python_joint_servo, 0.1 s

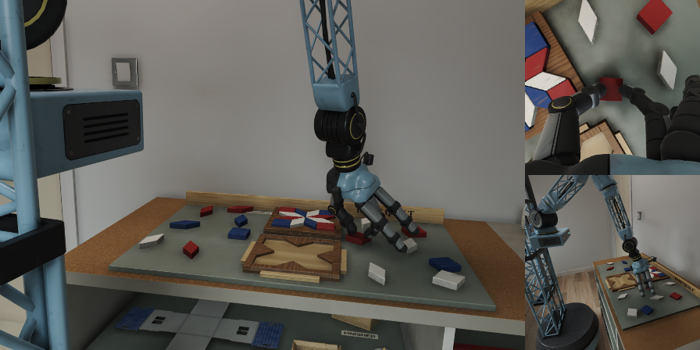R joints 34 55 3 107 -7 -6 90, 693 -369 47, 37 -17 -91, -42 -91 0, 21, tips 0 -23 176, 30 120 161, 0 21 179, -30 120 161. Torso joints 635. Camera -352 -446 391, 93 29 -21, 30 -95 2
arm.servo_j([0.588, 0.966, 0.053, 1.860, -0.122, -0.103, 1.564])
arm.gripper.move(0.021)
arm.move_thumb(0.000, -0.023, 0.176)
arm.move_index(0.030, 0.120, 0.161)
arm.move_middle(0.000, 0.021, 0.179)
arm.move_ring(-0.030, 0.120, 0.161)
torso.move(0.635)

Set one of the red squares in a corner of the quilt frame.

arm.servo_j([0.587, 0.967, 0.051, 1.859, -0.122, -0.103, 1.564])
arm.gripper.move(0.006)
arm.move_thumb(0.000, -0.021, 0.175)
arm.move_index(0.030, 0.114, 0.165)
arm.move_middle(0.000, 0.016, 0.177)
arm.move_ring(-0.030, 0.114, 0.165)
